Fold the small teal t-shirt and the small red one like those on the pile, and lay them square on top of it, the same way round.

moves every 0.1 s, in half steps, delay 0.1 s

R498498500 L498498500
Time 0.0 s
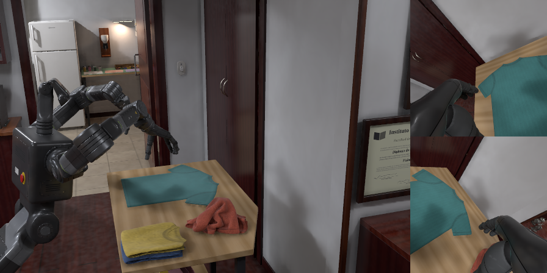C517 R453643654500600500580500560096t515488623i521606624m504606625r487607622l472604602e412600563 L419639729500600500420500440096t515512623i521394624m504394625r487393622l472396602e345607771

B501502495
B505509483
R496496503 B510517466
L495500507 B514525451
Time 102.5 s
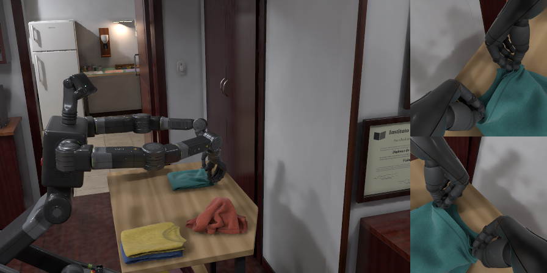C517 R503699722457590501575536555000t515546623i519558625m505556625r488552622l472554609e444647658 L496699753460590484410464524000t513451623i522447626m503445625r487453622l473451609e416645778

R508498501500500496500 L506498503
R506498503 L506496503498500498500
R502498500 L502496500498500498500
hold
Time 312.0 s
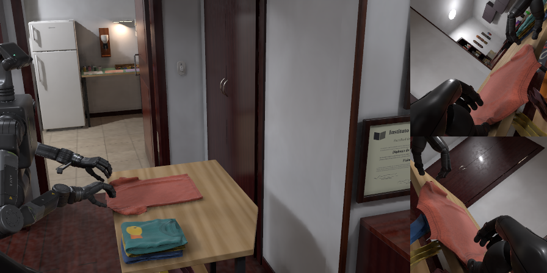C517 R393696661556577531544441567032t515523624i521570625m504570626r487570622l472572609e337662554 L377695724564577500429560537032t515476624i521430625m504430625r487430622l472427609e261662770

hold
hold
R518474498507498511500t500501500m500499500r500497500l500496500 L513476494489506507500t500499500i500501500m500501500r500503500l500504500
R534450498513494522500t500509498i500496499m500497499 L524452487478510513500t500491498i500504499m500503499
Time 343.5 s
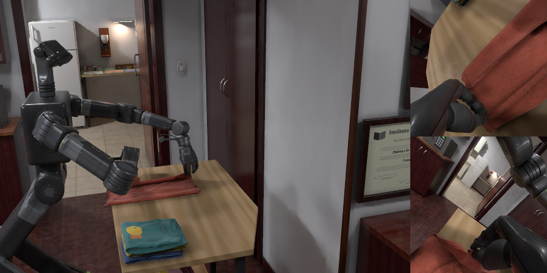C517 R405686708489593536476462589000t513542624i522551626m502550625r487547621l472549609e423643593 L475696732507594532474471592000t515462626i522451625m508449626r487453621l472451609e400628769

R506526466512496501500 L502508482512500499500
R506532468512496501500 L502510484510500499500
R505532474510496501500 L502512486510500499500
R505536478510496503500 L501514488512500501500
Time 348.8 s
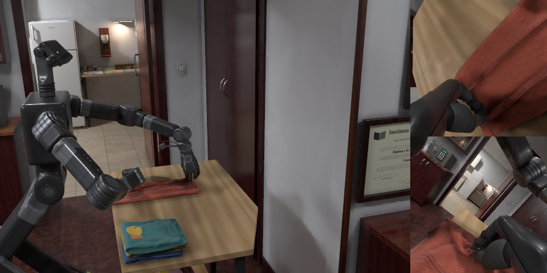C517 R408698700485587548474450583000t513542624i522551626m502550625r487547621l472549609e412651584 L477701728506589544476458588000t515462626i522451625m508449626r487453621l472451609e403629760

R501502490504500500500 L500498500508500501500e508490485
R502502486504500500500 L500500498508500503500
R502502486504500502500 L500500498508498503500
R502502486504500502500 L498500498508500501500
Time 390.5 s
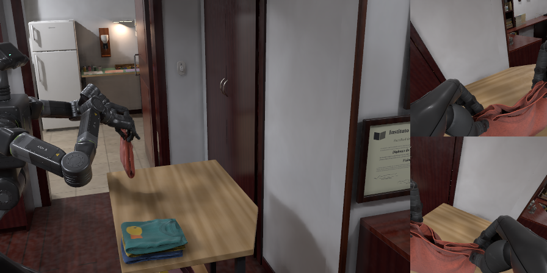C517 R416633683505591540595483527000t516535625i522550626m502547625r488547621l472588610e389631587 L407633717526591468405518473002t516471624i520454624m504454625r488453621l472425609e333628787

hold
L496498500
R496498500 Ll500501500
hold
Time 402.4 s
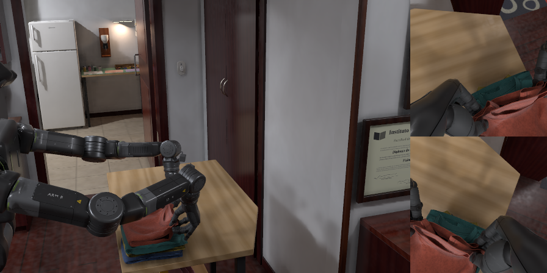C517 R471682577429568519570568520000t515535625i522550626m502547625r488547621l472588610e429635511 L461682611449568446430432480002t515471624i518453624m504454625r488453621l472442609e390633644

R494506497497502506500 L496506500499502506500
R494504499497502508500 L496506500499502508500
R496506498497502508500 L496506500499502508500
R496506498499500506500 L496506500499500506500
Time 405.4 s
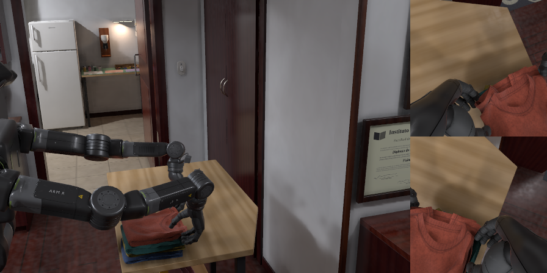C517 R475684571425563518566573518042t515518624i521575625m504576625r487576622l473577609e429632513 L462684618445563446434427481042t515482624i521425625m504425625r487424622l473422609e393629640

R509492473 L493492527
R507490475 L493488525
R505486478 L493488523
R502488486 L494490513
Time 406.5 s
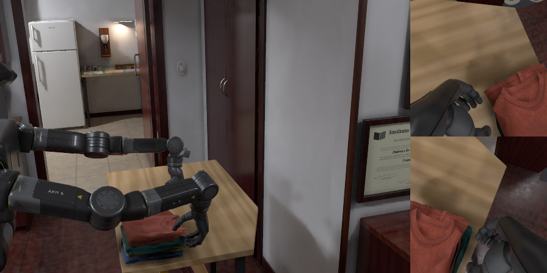C517 R478682565425563518566573518042t515518624i521575625m504576625r487576622l473577609e430631511 L461682625445563446434427481042t515482624i521425625m504425625r487424622l473422609e393628643

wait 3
R495480489501498492500t500494500i500506500m500506500r500506500l500506500e504500466 L491480507503502492500t500506500i500494500m500494500r500494500l500496500
R496462479500498484500t500489500i500512500m500511500r500512500l500512500 L488462515508504485500t500512500i500488500m500488500r500488500l500489500e471502557
R493454475500498480500t500484500i500516500m500516500r500516500l500515498 L483454520510506483500t500516500i500484500m500484500r500484500l500485499
R491454479501496478500t500482500i500517500m500517500r500517499l500514496 L482454516510506483500t500517500i500484500m500483500r500484500l500485497
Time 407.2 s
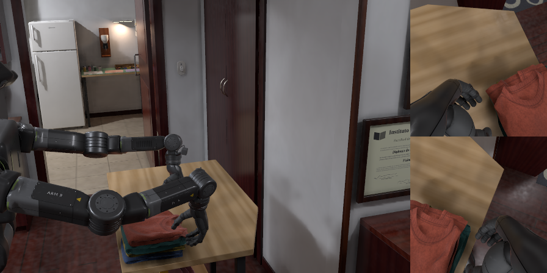C517 R478677562429569517571568519058t515511624i521584625m504584625r487585622l472587609e431631500 L460677627448569450429432480059t515490624i521416625m504416625r487416622l473413609e387629652

R489460478500496480500t500482499i500517499m500517500r500516499l500512495 L480460514510504481500t500517499i500483499m500483500r500486500l500487495
R487462478500496480500t500486499i500513499m500514500r500514500l499511495 L478462511508504481500t500514499i500487499m500486500r500488500l500490495
R484466480500496480500 L475466509508504483500r500492500l499493496
R480466481500496480500 L473468507510502483500r500494500
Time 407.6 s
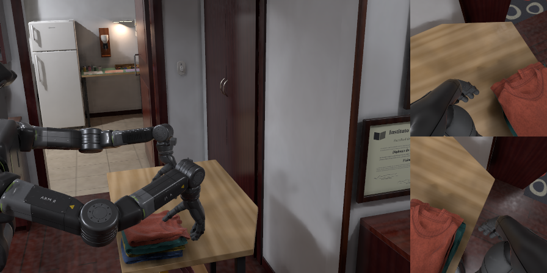C517 R476670558440579515580556521096t515490623i521605624m504604625r487605622l472602603e429632489 L456670630456579457420444478096t515511623i521396624m504396625r487397622l472398603e380629662

R478468483500498480500 L473468505510502481500i500499500
R478468483500498480500 L473468505510504481500
R480468481500496480500 L473468505508504483500
R480468483500496480500 L473468505508502483500
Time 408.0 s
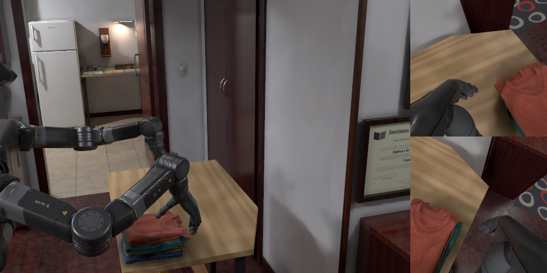C517 R472664554453587515587543523096t515488623i521606624m504606625r487607622l471604602e427632479 L451664632467587464413457476096t515512623i521394624m504394625r487393622l472399604e372629669

R478470483499498478500 L473470503510502481500
R476472483499498478500 L471472503510504481500
R474474483500498480500 L470474500510504483500
R472478484500498480500 L468476500510502483500
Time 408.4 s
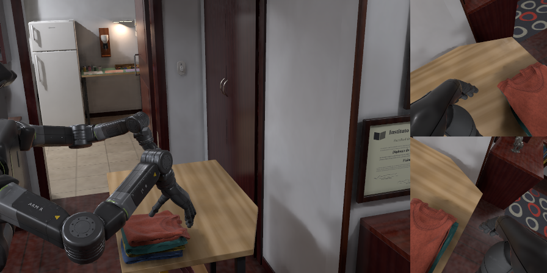C517 R469658551467594514593529525096t515488623i521606624m504606625r487607622l471604602e424631471 L446658633479593471408471475096t515512623i521394624m504394625r487393622l472399604e365628675

R469478486500498480500 L466478498510500483500
R469478486498498480500 L466480498510500481500
R469480486498500480500 L466480498510502481500
R469480486500500480500 L466480498510502483500
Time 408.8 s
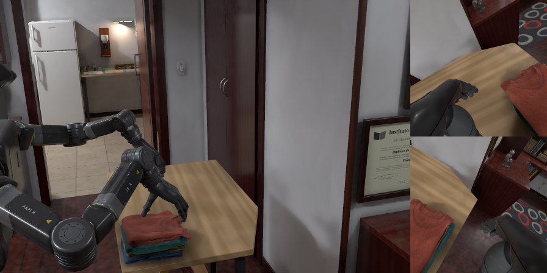C517 R463654548482597513596514526096t515488623i521606624m504606625r487607622l471604602e421631464 L440654633491597479405486473096t515512623i521394624m504394625r487393622l472399604e357628679

R469480486500498480500 L466480496510500483500
R471480486500498480500 L468480496510500483500
R481488492 L480486498505502489500
hold
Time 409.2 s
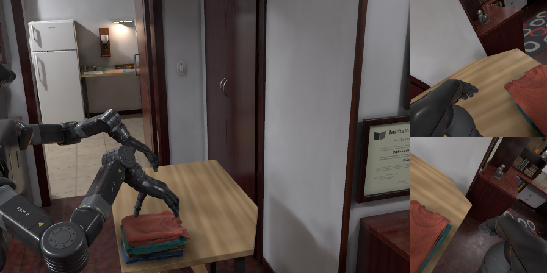C517 R458650545496599514596500526096t515488623i521606624m504606625r487607622l471604602e418630459 L434650632503599487404500474096t515512623i521394624m504394625r487393622l472399604e352627682

hold
hold
R498498500
hold
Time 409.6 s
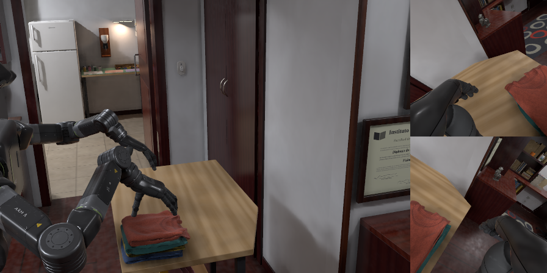C517 R458650545496599514596500526096t515488623i521606624m504606625r487607622l471604602e418630459 L434650632504599486403500474096t515512623i521394624m504394625r487393622l472399604e352627682

L498498500
hold
hold
hold
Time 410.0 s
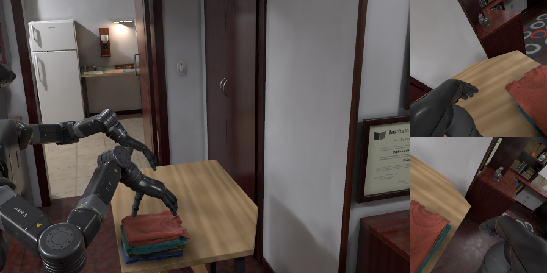C517 R458650545496599514596500526096t515488623i521606624m504606625r487607622l471604602e418630459 L434650632504599486403500474096t515512623i521394624m504394625r487393622l472399604e352627682

hold
L498498500
hold
hold
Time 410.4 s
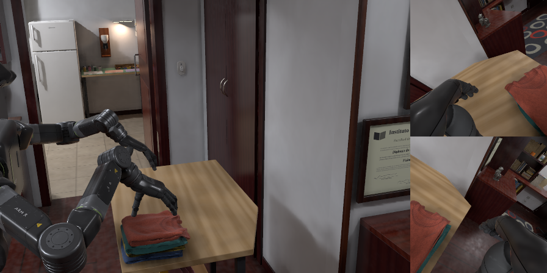C517 R458650545496599514596500526096t515488623i521606624m504606625r487607622l471604602e418630459 L434650632504599486403500474096t515512623i521394624m504394625r487393622l472399604e352627682

hold
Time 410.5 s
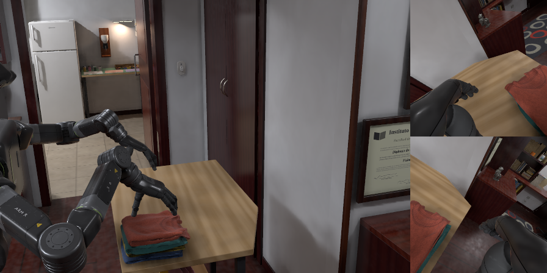C517 R458650545496599514596500526096t515488623i521606624m504606625r487607622l471604602e418630459 L434650632504599486403500474096t515512623i521394624m504394625r487393622l472399604e352627682

hold
hold
hold
hold
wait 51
done
